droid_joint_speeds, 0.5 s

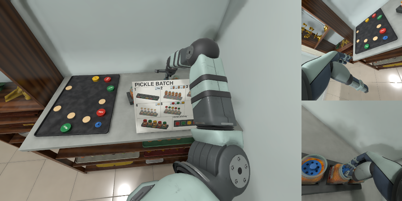R joints 128 34 -10 75 17 -7 5, 564 -558 112, 5 2 -100, 65 -76 2, 5, tips 12 29 105, 20 47 106, 5 46 105, -8 34 51. L joints 170 54 55 137 73 -17 -11, 380 228 321, 0 0 -100, -100 0 0, 81, tips 13 10 103, 18 -89 104, 3 -89 105, -11 -90 102. Torso joints 709. Base. Head -39 49. Camera 115 -50 639, 51 -41 -75, -63 -78 0

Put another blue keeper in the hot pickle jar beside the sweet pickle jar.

[0.01, 0.00, 0.00, 0.00, 0.00, -0.01, 0.00, 0.93, -0.002, -0.012, 0.002, 0.002, 0.009, 0.003, 0.000, 0.003, 0.001, 0.000, 0.000, 0.000, 0.00, 0.00, 0.00, 0.00, 0.00, 0.00, 0.00, 0.00, 0.000, 0.000, 0.000, 0.000, 0.000, 0.000, 0.000, 0.000, 0.000, 0.000, 0.000, 0.000, 0.000, 0.000, 0.000, 0.000, 0.00, 0.00]
